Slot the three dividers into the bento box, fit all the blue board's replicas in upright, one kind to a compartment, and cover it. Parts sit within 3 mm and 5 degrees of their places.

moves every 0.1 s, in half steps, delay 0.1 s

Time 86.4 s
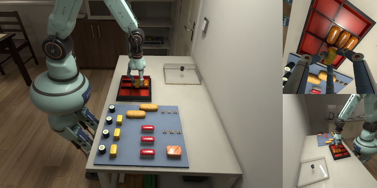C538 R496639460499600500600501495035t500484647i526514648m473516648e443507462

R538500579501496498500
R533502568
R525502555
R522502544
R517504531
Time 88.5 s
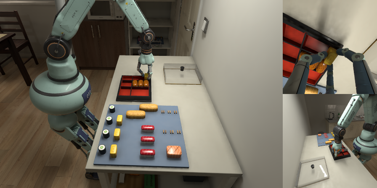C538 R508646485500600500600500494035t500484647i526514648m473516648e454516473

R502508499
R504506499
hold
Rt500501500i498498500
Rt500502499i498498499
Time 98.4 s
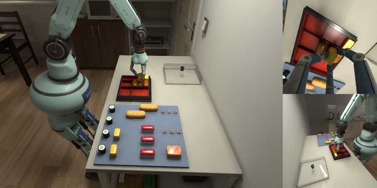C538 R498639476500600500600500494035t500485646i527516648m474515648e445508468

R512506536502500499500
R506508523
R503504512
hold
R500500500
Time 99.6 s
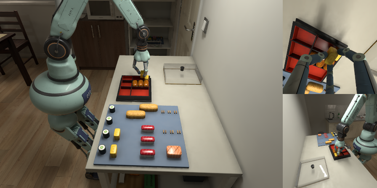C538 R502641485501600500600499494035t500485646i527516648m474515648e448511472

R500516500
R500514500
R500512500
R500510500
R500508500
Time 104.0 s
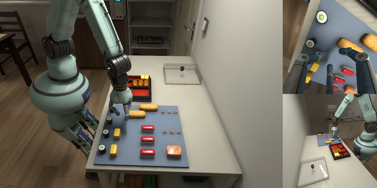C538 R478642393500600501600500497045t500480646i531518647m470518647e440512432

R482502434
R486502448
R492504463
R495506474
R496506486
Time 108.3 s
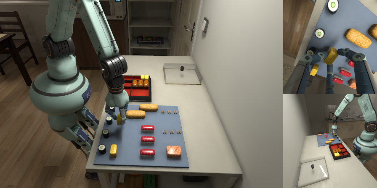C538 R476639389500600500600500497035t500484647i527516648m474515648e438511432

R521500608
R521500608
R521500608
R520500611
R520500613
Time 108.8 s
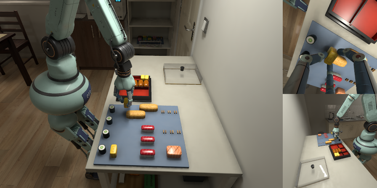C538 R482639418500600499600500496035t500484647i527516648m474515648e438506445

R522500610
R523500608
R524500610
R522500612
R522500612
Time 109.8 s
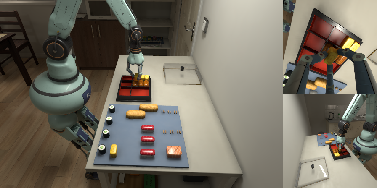C538 R493639475500600500600500496035t500484647i527516648m474515648e441506467

R509506539
R505508526502500499500
R504506514
hold
hold
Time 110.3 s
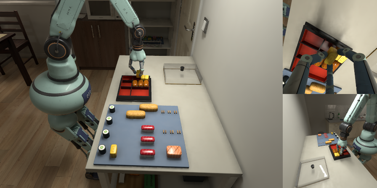C538 R495640485500600500600500497035t500484647i527516648m474515648e444508472

hold
hold
R500504500
R500508500
R500512500
R500514500
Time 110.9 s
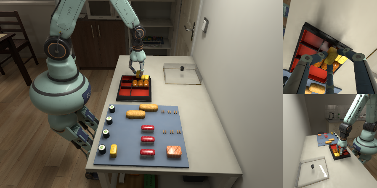C538 R495641485500600500600500497035t500484647i527516648m474515648e445509472

R500516500
R500514500
R500512500
R500510500
R500508500
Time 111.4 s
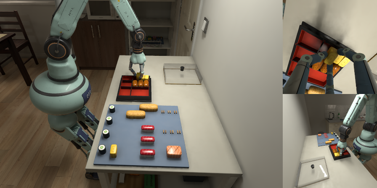C538 R495645485500600500600500497035t500484647i527516648m474515648e447511472

R500506500
R502504499
R504502499
R504502499
hold
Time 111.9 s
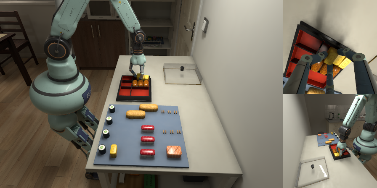C538 R496646485500600500600500497035t500484647i527516648m474515648e449511472

hold
hold
Rt500498500i502501500m498501500
hold
hold
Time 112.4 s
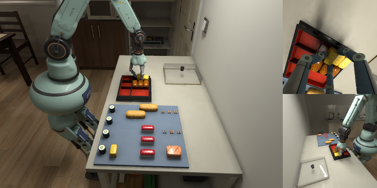C538 R496646485500600500600500497037t500483647i528516648m473515648e449512472

Rt500498500i502501500m498501500
Ri502501500m498501500
Rt500497500
hold
Rt500498500
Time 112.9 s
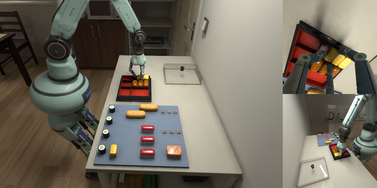C538 R496646485500600500600500497042t500480647i530517648m472516648e449512472

hold
hold
R500486500
R499474496
R496478485m499501500
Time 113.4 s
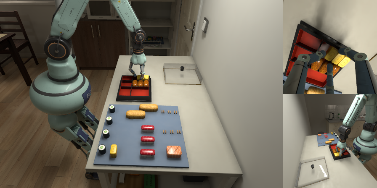C538 R496644485500600500600500497044t500479647i530518648m471517648e448511472

R494488469i501500499
R492496448m498501499
R490498432
R486500419
R483500405
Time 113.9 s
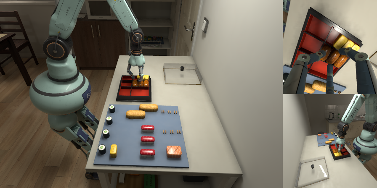C538 R494642472500600500600500497045t500479647i531518647m470518647e444508467

R480500398
R482500395
R481500393
R481500393498498501500
R481500393
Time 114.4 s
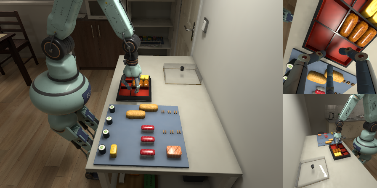C538 R489642444500600501600500497046t500479647i531518647m469518647e442507456

R481500391
R481500393
R481500393
R481500393
R481500393498498501500
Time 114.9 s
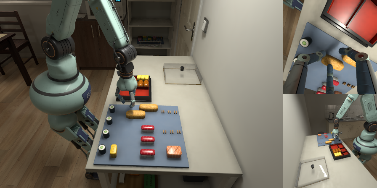C538 R483642415500600501600500498046t500479647i531518647m469518647e441508444

R481500393
R481500393
R481502393
R483502393
R481500393
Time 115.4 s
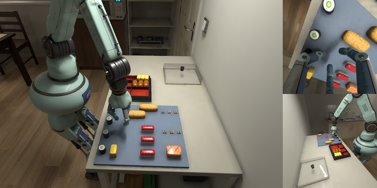C538 R478642385500600500600500499046t500479647i531518647m469518647e440513430

R483500399500498500500
R485500407
R487500421498500501500
R489500435
R490502447
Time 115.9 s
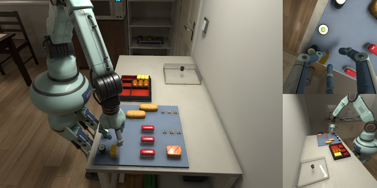C538 R473642360500600501600500500046t500479647i531518647m469518647e439520416

R493506460
R496508476
R497504488
hold
hold
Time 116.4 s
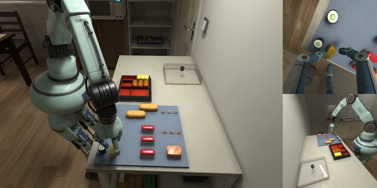C538 R472643353500600500600500500046t500479647i531518647m469518647e439524410

hold
hold
R502510499
R500518500500498500500
R500524500
R500524500
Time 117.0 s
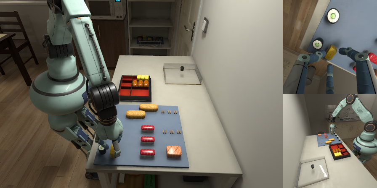C538 R472646353500600500600500500046t500479647i531518647m469518647e440525410

R500520500
R501516502
R501510502
hold
hold
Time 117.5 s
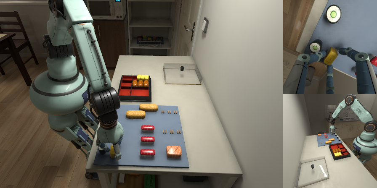C538 R472650353500600500600500500046t500479647i531518647m469518647e441527408

hold
Rt500503500i498499501m502499501
hold
Rt500503500
Rt500504500i497498500m503498500
Ri496498500m503498500
Rm503498500
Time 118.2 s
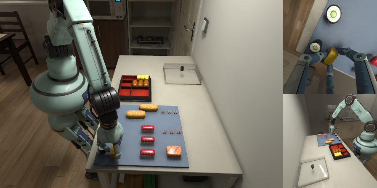C538 R472650353500600500600500500039t500483647i528516648m472516647e441527408

Ri496498499m503498499
Rt500501499i496498499m504498499
Rt500500499
Rt500499499
hold
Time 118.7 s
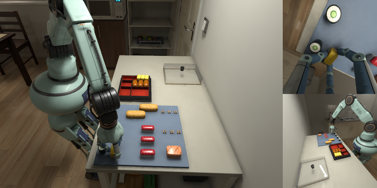C538 R472650353500600500600500500036t500484647i526515648m474515647e441527408

Rt500501499
R500498500t500503499
R500484500
R500470500
R499460502
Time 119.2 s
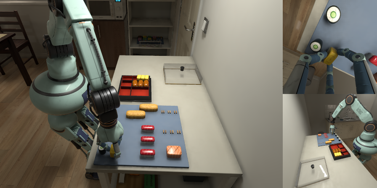C538 R472648353500600500600500500035t500484646i526515648m474515647e440527408

R500460506
R502466516
R504476530
R506488546
R507494558
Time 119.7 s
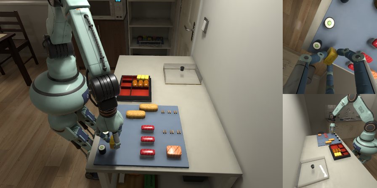C538 R473639358500600500600500500035t500484646i526515648m474515647e438521414

R509498572
R511500586
R513500600
R515500608
R515500608
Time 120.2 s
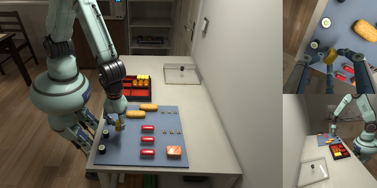C538 R476639381500600499600500500035t500484646i526515648m474515647e438513426

R512500606
R513500608
R513500610502502499500
R515500610
R515500608
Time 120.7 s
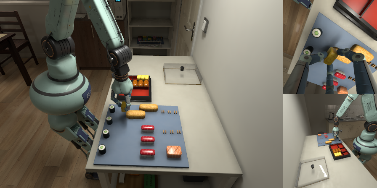C538 R480639411500600499600500499035t500484646i526515648m474515647e438507441

R515498608
R514500606
R515500608
R513500610
R515498608
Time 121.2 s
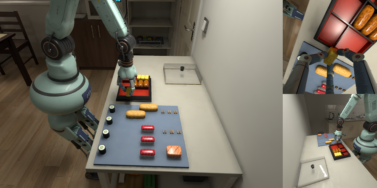C538 R483639440500600499600500499035t500484646i526515648m474515647e437504454

R515500608502502499500
R516500605
R516500604
R514500598
R512500584
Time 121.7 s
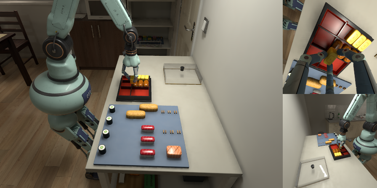C538 R487639469500600499600500499035t500484646i526515648m474515647e438504464

R510502566
R508504554
R506504538
R505506526
R502506514500500500500
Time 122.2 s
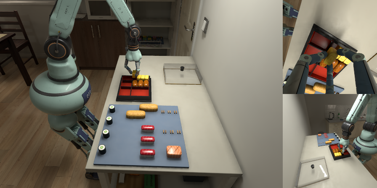C538 R489640484500600500600500499035t500484646i526515648m474515647e440506471

hold
hold
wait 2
R502504499500498500500
R504508501500496500500
R504512501
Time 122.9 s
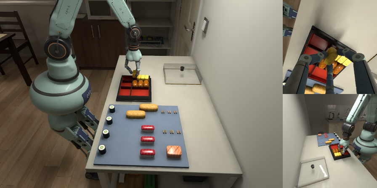C538 R490640485500600500600500499035t500484646i526515648m474515647e441507471

R502514499
R500514500
R500514500
R500512500
R500508500
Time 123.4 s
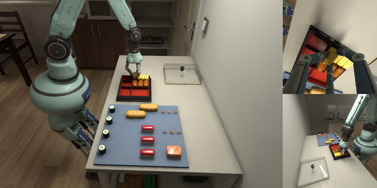C538 R490644486500600500600500500035t500484646i526515648m474515647e444509472

R500506500
R499506498
hold
R500502500
R500502500
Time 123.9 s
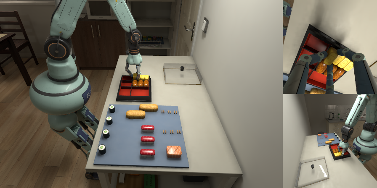C538 R490646485500600500600500500035t500484646i526515648m474515647e446510472

hold
hold
hold
Rt500498500i502501500m498501500
hold
hold
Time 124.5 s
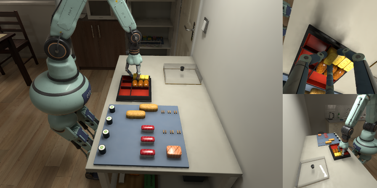C538 R490646485500600500600500500037t500483647i527515648m473515647e446510472

Rt500497500i502501500m498501500
Ri502501499
Rm498501499
Ri502501499
Ri502501500m498501500
Rm498501500
hold
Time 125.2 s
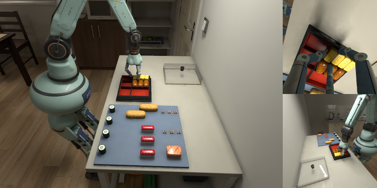C538 R490646485500600500600500500045t500479647i530517647m469517647e446510472

hold
R500492500
R500484500
hold
R500496500
hold
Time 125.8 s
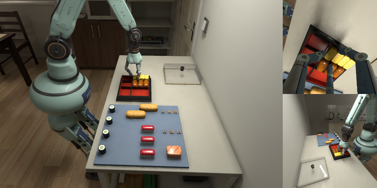C538 R490644485500600500600500500045t500479647i530518647m469518647e444509472

hold
R499492496t500495500i495497500m505498500
R497486490500502500500
R494490477500508500500i495497500m505498500
R492496463500512500500t500498500i495497500m504497500
R488500447500518500500m504497500
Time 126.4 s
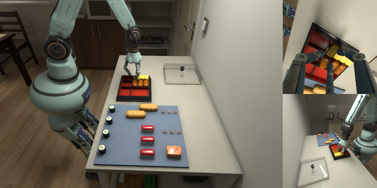C538 R489642482500600500600500496041t500475647i526515647m474516647e442507471

R484500432500526500500t500503499i496497498m504497499
R481500416500534500500t500499500i499499500m502499500
R478500404500542500500t500499500
R478500402498548501500
R479500398498554501500
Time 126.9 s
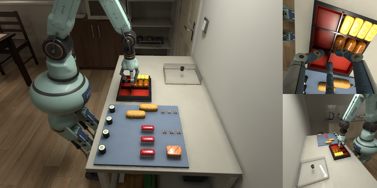C538 R484642460500600501594500466036t500474646i522513647m477513647e439505463

R478500402498556501500
R479500406498556501500
R479500408498558501500
R482500410498556501500
R483500413498556501500
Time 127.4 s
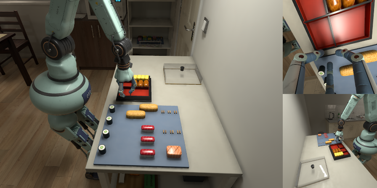C538 R479642434500600501564500423037t500474646i523513647m477513647e437505452

R481500414498556501500
R481500414498556501500
R481500416498556501500
R481500416498556501500
R480500412498556501500
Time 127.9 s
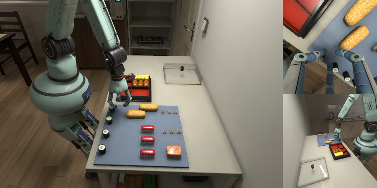C538 R473642411500600500516500401037t500474646i523513647m477513647e436506442

R482500410498556501500
R479502408500556500500
R478500404500556500500
R479500400499554502500
R479500398499552502500
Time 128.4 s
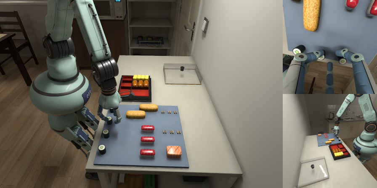C538 R468642385500600501464501407037t500474646i523513647m477513647e436510430

R480500402498548501500
R480500412498540501500
R482502426498530501500
R487502437498522501500
R490502449498516501500
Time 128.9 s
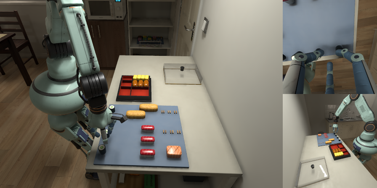C538 R462642362500600501432501427037t500474646i523513647m477513647e434517417

R493506465498510501500
R496510478498506501500
hold
R499502498
hold
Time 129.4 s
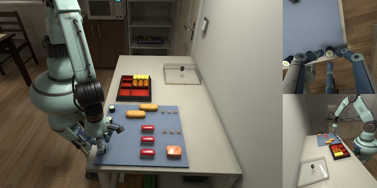C538 R461644355500600500427500432037t500474646i523513647m477513647e434520411

hold
R500500500
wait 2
R499508502
R499518502
R499524502
R499524502
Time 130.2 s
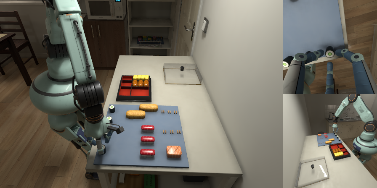C538 R460646355499600500427500431037t500474646i523513647m477513647e435521411

R500520500
R500516500
R500510500499500498500
hold
hold
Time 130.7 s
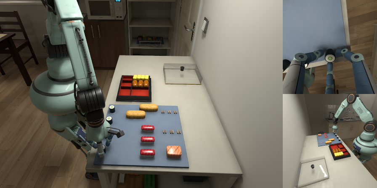C538 R460650355500600500427500431037t500474646i523513647m477513647e436523409

hold
Rt500505500i495498500m504497500
hold
Rm504497500
Rt500502499i496497498m504498498
Rt500506498i492495496m508496496
